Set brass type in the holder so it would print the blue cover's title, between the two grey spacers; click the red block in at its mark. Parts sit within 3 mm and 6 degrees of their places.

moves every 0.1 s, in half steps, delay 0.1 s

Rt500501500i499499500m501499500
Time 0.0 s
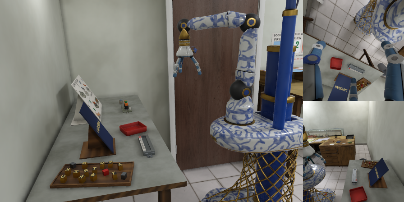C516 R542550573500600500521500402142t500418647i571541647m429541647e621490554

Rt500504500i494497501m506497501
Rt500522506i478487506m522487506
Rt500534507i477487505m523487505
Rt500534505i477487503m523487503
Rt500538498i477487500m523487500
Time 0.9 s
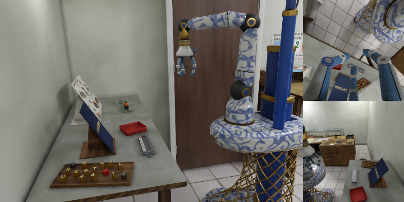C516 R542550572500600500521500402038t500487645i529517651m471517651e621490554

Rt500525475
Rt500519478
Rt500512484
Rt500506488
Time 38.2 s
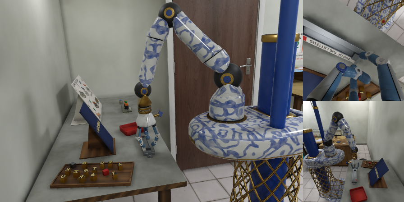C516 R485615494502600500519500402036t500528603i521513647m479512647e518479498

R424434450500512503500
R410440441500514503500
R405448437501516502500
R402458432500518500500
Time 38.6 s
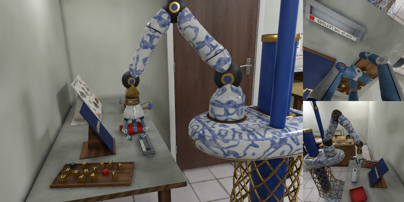C516 R469601483500600500510500400036t500528603i521513647m479512647e520477490

R398470430498520501500
R396484431500520503500
R395500429501518502500
R398516430501518502500
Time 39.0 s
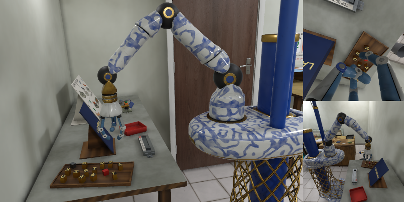C516 R450595470501600500497500400036t500528603i521513647m479512647e512482485

R399532432500518503500
R404548435500516503500
R410560441500514503500
R426562449500510503500
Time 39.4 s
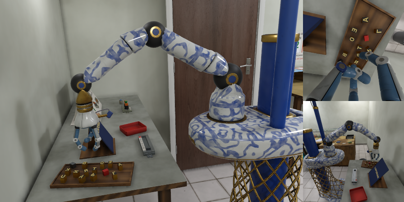C516 R427602454502600500484500401036t500528603i521513647m479512647e495507473

R445556463501508504500
R469544480
R488532494
R497516502
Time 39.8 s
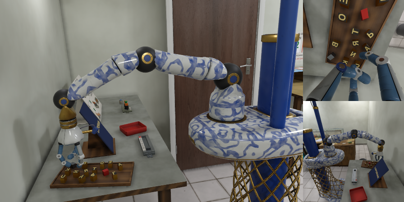C516 R418612447501600500479500402036t500528603i521513647m479512647e491522468

R500506503
hold
R501500502500500500500
hold
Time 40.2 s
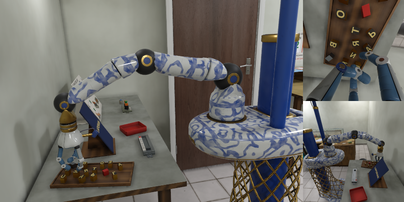C516 R418614448500600500479500402036t500528603i521513647m479512647e491522468

R500500503
R501508509
R504518517
R505524514
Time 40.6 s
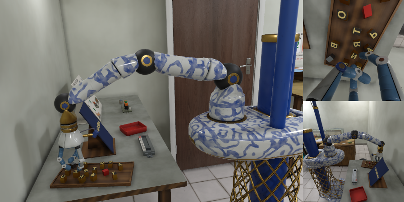C516 R418615449500600500479500402036t500528603i521513647m479512647e491522469

R503524505
R502520499
R500516500
R500512500
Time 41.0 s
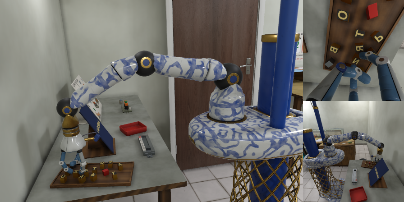C516 R418620450500600500479500402036t500528603i521513647m479512647e490524469

R500506500
hold
hold
Ri494496500m507496500
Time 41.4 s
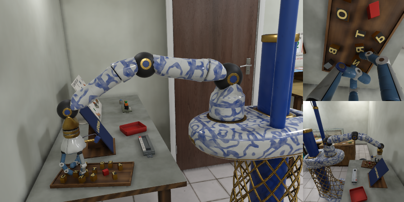C516 R418621450500600500479500402036t500528603i521513647m479512647e490525469

R500500500
hold
Ri496498500
Ri494498499m504498499
Ri492497498m506498498
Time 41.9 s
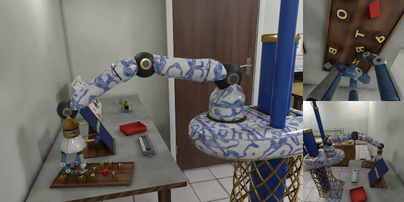C516 R418621450500600500479500402029t500528603i517509648m483509647e490525469

Ri491497497m508498497
Ri490497496m510498496
Ri489498495m511499495
Ri489499494m513499494
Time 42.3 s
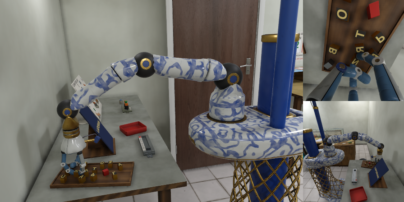C516 R418621450500600500479500402027t500528603i516508647m483508647e490525469

hold
hold
R500488500
R501474502
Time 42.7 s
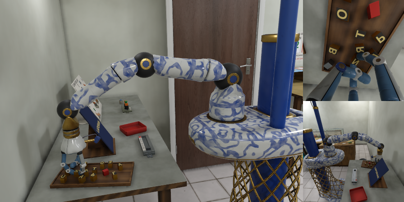C516 R418621450500600500479500402027t500528603i516508646m484508646e490525469

R510454508500498500500
R524440517500496500500
R548428537500492500500
R573426556499488498500
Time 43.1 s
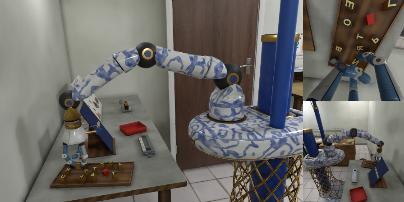C516 R421611452499600500481500402027t500528603i516508646m484508646e492516471

R588432568499486498500
R596440572500484497500
R600454574500482497500
R603468577500482497500
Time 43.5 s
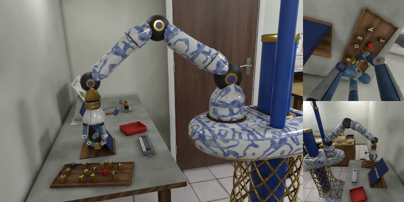C516 R440598466499600500492500400027t500528603i516508646m484508646e504492481

R604486579500480497500
R605500578499480498500
R605516578498482504500
R604532576496482512500
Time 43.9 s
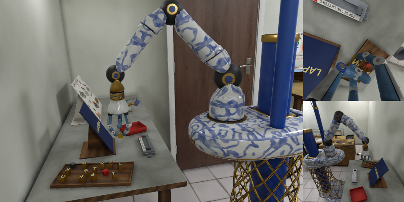C516 R461596482498600500505500400027t500528603i516508646m484508646e518478490

R599548572495484518500
R593558567497486519500
R577558554499488516500
R555552537500492510500
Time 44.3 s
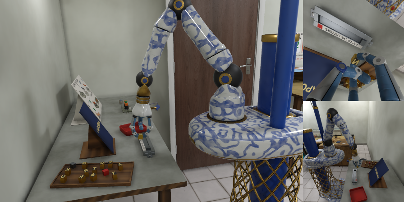C516 R480607497485599497517499401027t500528603i516508646m484508646e528473499

R531542520499496506500
R512530506
R501514502
hold
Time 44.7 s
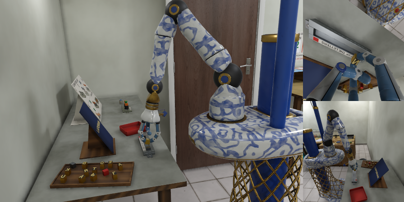C516 R486615500481598496520499402027t500528603i516508646m484508646e524477504

R501500502502500499500
hold
hold
hold
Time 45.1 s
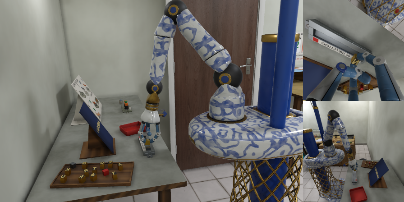C516 R486615500482598496520500402027t500528603i516508646m484508646e524477503

hold
R498508494498500501500
R499516491498498501500
R500516493
R499510496
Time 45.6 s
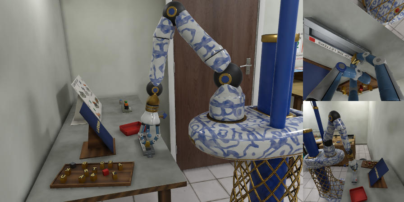C516 R486617499481598495520499402027t500528603i516508646m484508646e522478503

R502506496
R502504496
R503502498
R504500499
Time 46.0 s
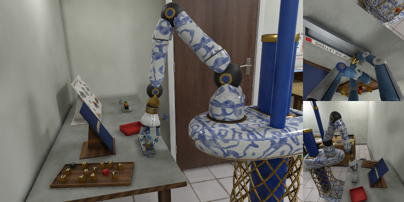C516 R486619498481598495521499402027t500528603i516508646m484508646e520479502

R502500499501500492500
R499502498503500483500
R493504497503500481500
R493506497503500481500
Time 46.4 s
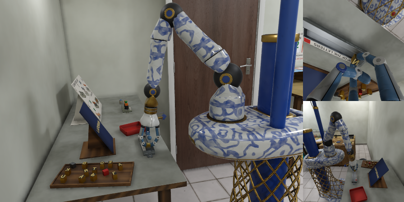C516 R486619498489599497520499402027t500528603i516508646m484508646e519480502

R494506499503500483500i498501501m501501501
R496504501504500488500i496501501m502501501
Ri495501501m503501501
Ri492500499m505500499
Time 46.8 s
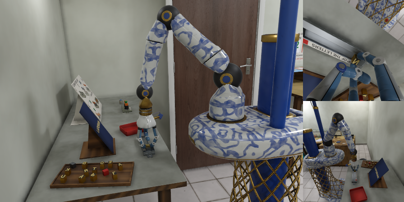C516 R485620498499600499520499402029t500528603i517509648m483509648e516482501

Ri491500497m507499497
R499500498i490499495m509498495
Ri504502500m495503500
Ri507504501m492505501
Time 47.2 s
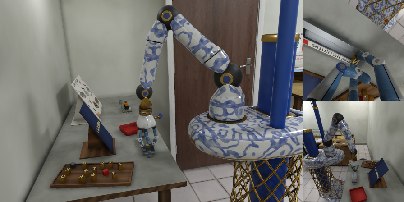C516 R485620498499600499520499402028t500528603i516509648m484509647e516482500

Ri510506502m489507502
Ri509506502m495503502
Ri506505502m501499500
Ri501502502m505497500
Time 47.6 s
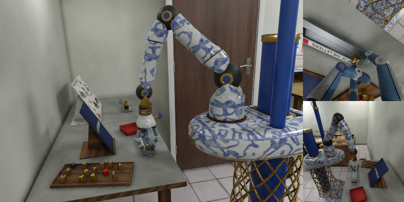C516 R485620498499600499520499402041t500528603i524514649m475515649e516482500

Ri496499501m506496499
Ri491496500m503498500
R500502500500500500500i487494498
Ri486493496
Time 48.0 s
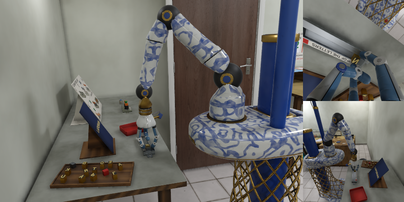C516 R485620498499600499520499402034t500528603i520512650m480511649e516482500

Ri490494496
R498502501i495496495
Ri501499497
Ri505502498
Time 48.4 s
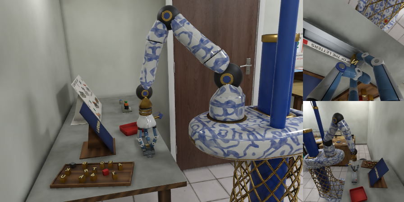C516 R486620498500600499520499402030t500528603i515508647m480511649e516482500

R498500501i508504499m499500499
R500492500i509506502
R500480500i503503502
R493464490500510500500i499501501m499501499
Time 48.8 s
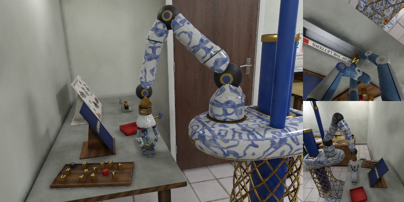C516 R485618498499600499520499402037t500528603i524513648m480511648e517481500

R484450477500522500500e525470473
R470440453500542500500i498499499
R458438436500560497500
R451446427500572497500
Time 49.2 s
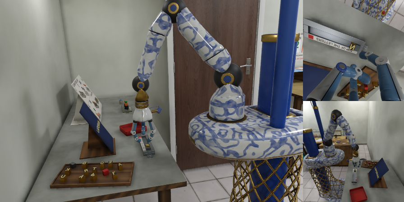C516 R481608491499600499498499400035t500528603i521513647m479512647e521476495

R450458425502578499500
R450476425500580500500
R451494422500578500500
R448518422500576500500
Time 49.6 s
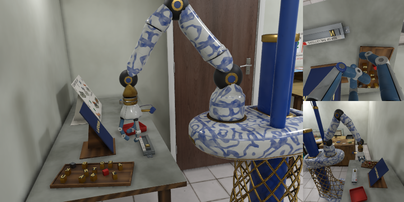C516 R471601475500600500446499416035t500528603i521512647m479512647e522474481

R450538421500576500500
R456548433501562502500
R466548448501544502500
R481538469500526503500
